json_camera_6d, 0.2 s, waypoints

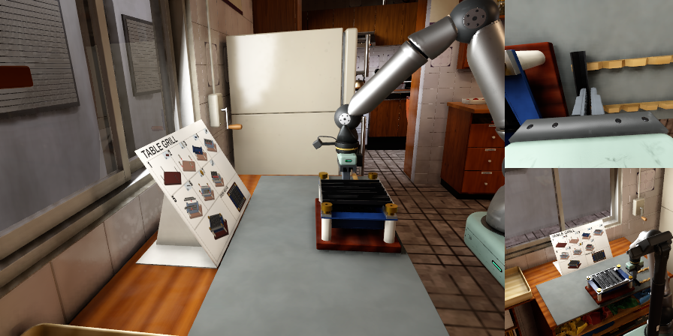R 289 67 1024, 5 96 28, 17 -29 94, 8. Base. Camera 410, -5 -96 -29
{"arm": {"position": [0.289, 0.067, 1.024], "rotation": [-0.984, -0.001, 0.176, 0.169, -0.287, 0.943], "gripper": 0.008}, "base": [0.000, 0.000, 0.000]}

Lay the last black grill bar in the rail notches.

{"arm": {"position": [0.289, 0.066, 1.024], "rotation": [-0.984, -0.001, 0.176, 0.169, -0.288, 0.943], "gripper": 0.000}, "base": [0.000, 0.000, 0.000]}
